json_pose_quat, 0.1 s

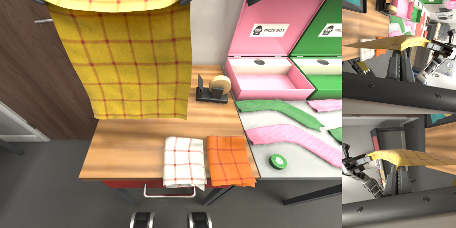R 396 -21 1185, 17 83 -53, 10 -55 -83, 2. L 395 199 1186, 19 -82 -53, -10 -56 83, 2. Base. Head 0 52. Camera 115 0 1250, 62 0 -79, 0 -100 0
{"right": {"position": [0.396, -0.021, 1.185], "rotation": [0.473, -0.876, -0.005, -0.098], "gripper": 0.002}, "left": {"position": [0.395, 0.199, 1.186], "rotation": [0.471, 0.876, 0.001, 0.105], "gripper": 0.002}, "base": [0.000, 0.000, 0.000], "head": [0.000, 0.908]}

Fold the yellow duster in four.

{"right": {"gripper": 0.003}, "left": {"gripper": 0.003}, "base": [-0.007, 0.000, 0.000]}
